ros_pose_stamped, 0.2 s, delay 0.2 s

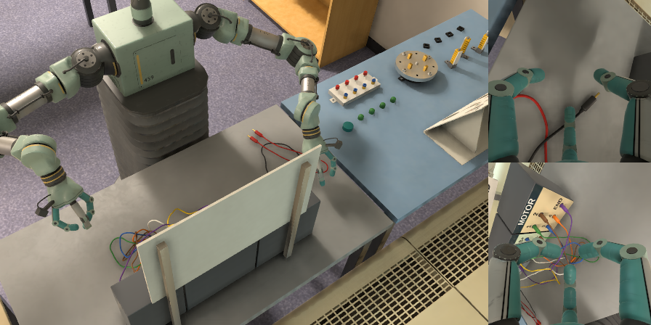R 491 -450 1090, 55 8 -83, -82 -13 -56, 27, tips 0 -21 132, 18 11 133, -18 11 132. L 619 315 885, 61 -11 -78, 64 -51 57, 74, tips 0 46 147, 40 -23 147, -38 -22 146. Base. Camera 1300 -538 2317, -49 37 -79, 57 82 3
right_pose: {position: {x: 0.4905, y: -0.4499, z: 1.0901}, orientation: {x: -0.726, y: 0.622, z: -0.192, w: 0.221}}
right_gripper: {position: 0.0269}
right_thumb: {thumb_x: 0.0000, thumb_y: -0.0214, thumb_z: 0.1325}
right_index: {index_x: 0.0184, index_y: 0.0111, index_z: 0.1328}
right_middle: {middle_x: -0.0185, middle_y: 0.0111, middle_z: 0.1323}
left_pose: {position: {x: 0.6185, y: 0.3149, z: 0.8849}, orientation: {x: 0.831, y: 0.449, z: 0.258, w: 0.204}}
left_gripper: {position: 0.0742}
left_thumb: {thumb_x: 0.0000, thumb_y: 0.0456, thumb_z: 0.1470}
left_index: {index_x: 0.0402, index_y: -0.0231, index_z: 0.1466}
left_middle: {middle_x: -0.0377, middle_y: -0.0215, middle_z: 0.1463}
base: {forward: 0.0000, left: 0.0000, turn_left: 0.000}

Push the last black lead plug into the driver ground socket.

right_pose: {position: {x: 0.4906, y: -0.4501, z: 1.0900}, orientation: {x: -0.726, y: 0.622, z: -0.191, w: 0.221}}
right_index: {index_x: 0.0182, index_y: 0.0113, index_z: 0.1326}
right_middle: {middle_x: -0.0188, middle_y: 0.0112, middle_z: 0.1327}
left_pose: {position: {x: 0.6019, y: 0.2825, z: 0.9061}, orientation: {x: 0.831, y: 0.449, z: 0.258, w: 0.204}}
left_gripper: {position: 0.0768}
left_index: {index_x: 0.0402, index_y: -0.0230, index_z: 0.1466}
left_middle: {middle_x: -0.0407, middle_y: -0.0235, middle_z: 0.1463}
